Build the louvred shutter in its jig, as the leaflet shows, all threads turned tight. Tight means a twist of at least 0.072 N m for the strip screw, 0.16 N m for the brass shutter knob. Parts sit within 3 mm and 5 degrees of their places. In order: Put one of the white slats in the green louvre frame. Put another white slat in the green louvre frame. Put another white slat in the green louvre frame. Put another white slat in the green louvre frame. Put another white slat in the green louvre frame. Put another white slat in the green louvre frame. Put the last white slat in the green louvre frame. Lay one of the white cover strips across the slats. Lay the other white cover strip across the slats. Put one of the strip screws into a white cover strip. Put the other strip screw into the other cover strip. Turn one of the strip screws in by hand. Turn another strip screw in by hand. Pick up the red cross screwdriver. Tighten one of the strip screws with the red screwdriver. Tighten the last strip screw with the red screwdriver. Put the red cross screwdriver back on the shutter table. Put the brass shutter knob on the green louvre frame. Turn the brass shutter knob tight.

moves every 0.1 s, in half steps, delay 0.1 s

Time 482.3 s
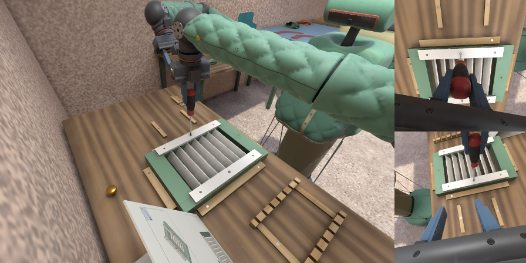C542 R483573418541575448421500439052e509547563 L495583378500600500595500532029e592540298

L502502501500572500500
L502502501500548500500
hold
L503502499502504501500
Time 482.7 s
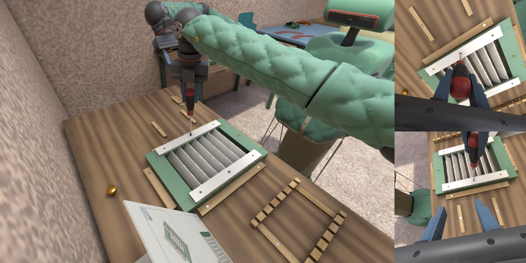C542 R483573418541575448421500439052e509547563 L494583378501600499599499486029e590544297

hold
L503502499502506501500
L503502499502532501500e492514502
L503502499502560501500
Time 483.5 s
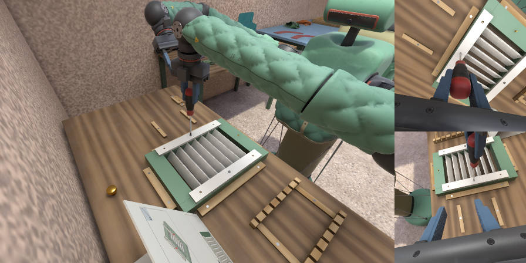C542 R483573418541575448421500439052e509547563 L494583378500600500582499443029e589547297

hold
L503502499
L503502499500508500500
L504502500500536500500
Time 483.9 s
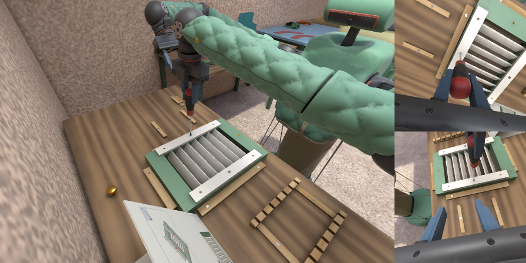C542 R483573418541575448421500439052e509547563 L494583378500600500577500436029e589548297

L504502500502560501500
L503502499502548501500e488520504
L503502499503522499500
hold
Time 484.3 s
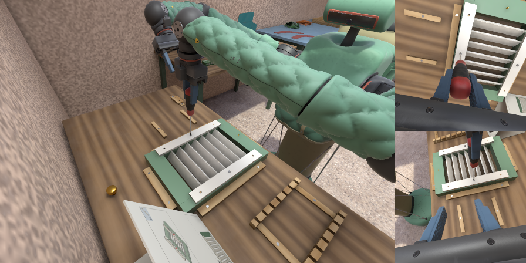C542 R483573418541575448421500439052e509546563 L494583378500600500556500417029e588550297

L504502500500504500500
L504502500500502500500
L503500499500494500500
L503498499500488500500
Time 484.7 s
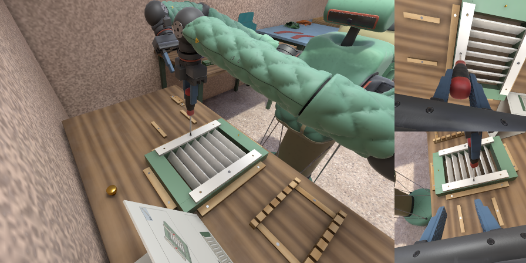C542 R483573418541575448421500439052e509546563 L494583378500600500556500417029e588550297

L503494499502490501500
L503490499
L504480500
L506472499500494500500
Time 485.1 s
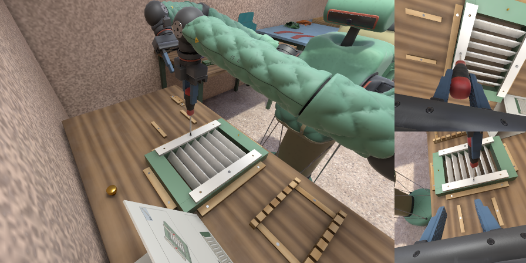C542 R483573418541575448421500439052e509546563 L494582378500600500561500420029e588549297

L513462487500462500500e505478503
L522456474500426500500e522468493
L537466455500408500500e537472476
L550486442500406500500e548484462
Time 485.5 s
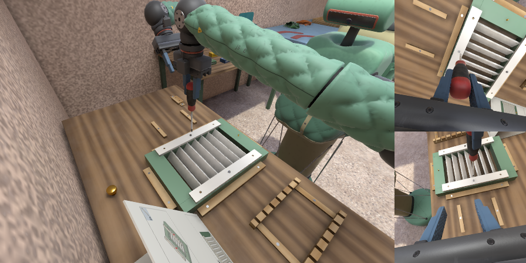C542 R483573418541575448421500439052e509546563 L496576376500600500579500439029e592544296

L554496432500406500500e557488456
L555498431500404500500e562488457
L555496433500404500500e561486461
L555498433501406498500e563488462
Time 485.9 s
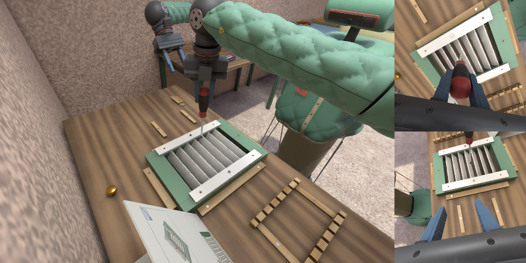C542 R483573418541575448421500439052e509546563 L506574363500600500600500502029e605540286

L555496433500404500500e563488465
L555498431500404500500e565490466
L555496433500406500500e565488470
L554498435501406498500e562488474
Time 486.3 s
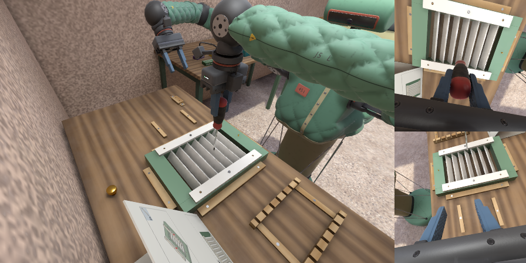C542 R483573418541575448421500439052e509547563 L519575347500600500570500571029e625535276

L548500441500406500500e555490478
L543504449500404500500e550492482
L528514468500406500500e529492492
L513522487500414500500e506492502
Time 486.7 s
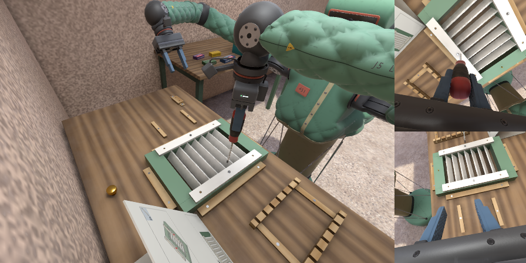C542 R483573418541575448421500439052e509547563 L527575337499600500518500598029e635533272

L504514498500444500500
L503504499
L504498498500496500500
hold
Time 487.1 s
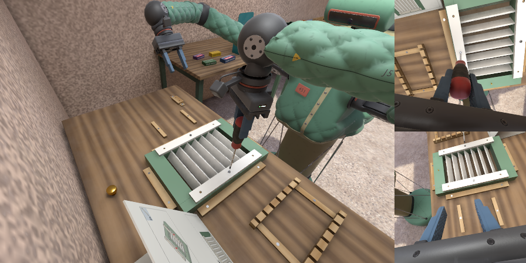C542 R483573418541575448421500439052e509547563 L528579335500600500476500597029e638531272

hold
L503506499
L503516499
L503518499
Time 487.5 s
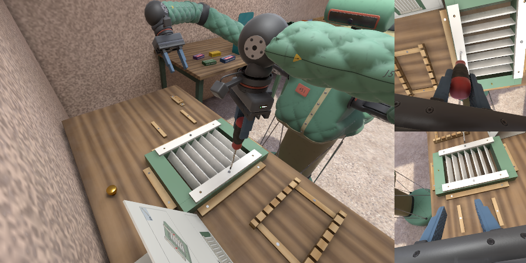C542 R483573418541575448421500439052e509547563 L528579335500600500476500597029e638531272

L503512499
L503506499
L503504499500506500500
L503504499498540499500e484516499
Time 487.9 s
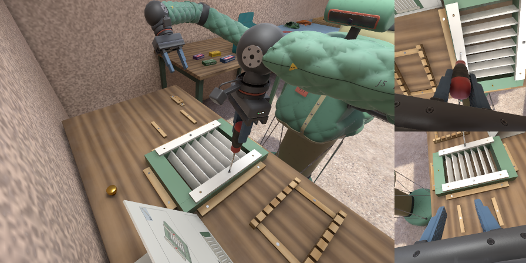C542 R483573418541575448421500439052e509547563 L528583335500600500476500597029e638533271

L501504498498576499500
L501504498500596500500e480532494
L501502498500600500500
L503502499500602500500e483534494
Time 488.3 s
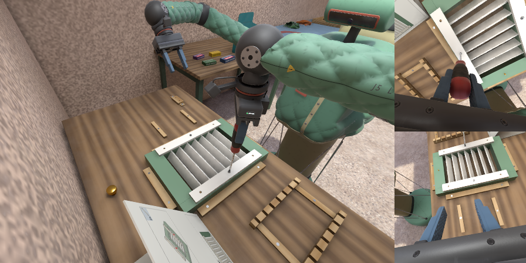C542 R483573418541575448421500439052e509547563 L528583335500600500520500598029e636536270

L503502499500602500500
L502502501500604500500e482532495
L502502501500602500500
L502502501500600500500e481530497
